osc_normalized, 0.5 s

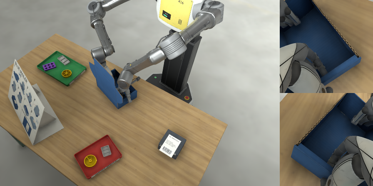R 576 -180 820, -4 -31 -95, 12 94 -32, 2, tips 17 34 121, 20 57 123, 7 48 67, -11 47 60. L 617 52 832, 8 45 -89, 15 88 45, 12, tips 16 -29 121, 19 -68 121, 7 -48 75, -11 -45 67. Base. Camera 1223 615 2052, -47 -36 -81, -65 76 4

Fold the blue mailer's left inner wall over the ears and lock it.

[0.000, 0.000, 0.000, 0.000, 0.000, 0.000, 1.00, 0.000, -0.002, -0.006, 0.000, 0.000, 0.000, 0.000, 0.000, 0.000, 0.000, 0.000, 0.000, 0.012, 0.063, 0.016, 0.004, -0.003, 0.005, 0.70, 0.003, -0.002, 0.007, -0.004, -0.008, 0.004, 0.000, -0.004, 0.040, 0.003, 0.005, 0.020, 0.000, 0.000, 0.000]
